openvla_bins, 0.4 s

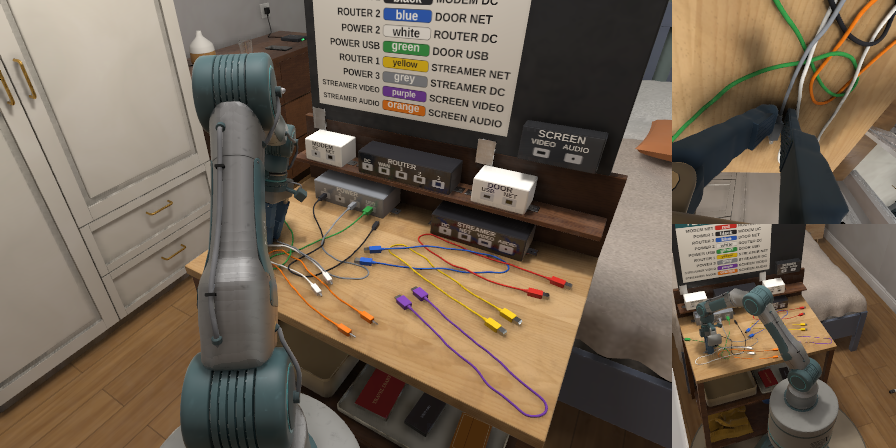R -168 37 1090, -14 91 38, -48 27 -84, 10. Base. Camera 645, -5 -83 -56

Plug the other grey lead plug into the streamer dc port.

127 115 119 127 128 127 15 128 128 128
